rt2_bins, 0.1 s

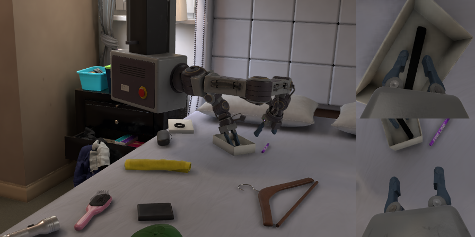R 341 -349 134, 18 47 -87, 94 -34 1, 72. L 388 -155 21, 1 -49 -87, -100 -1 0, 29. Base. Camera -1180 -1366 688, 68 68 -27, 71 -70 2

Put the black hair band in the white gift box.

0 128 128 128 128 128 128 0 128 129 146 128 128 130 9 128 128 128
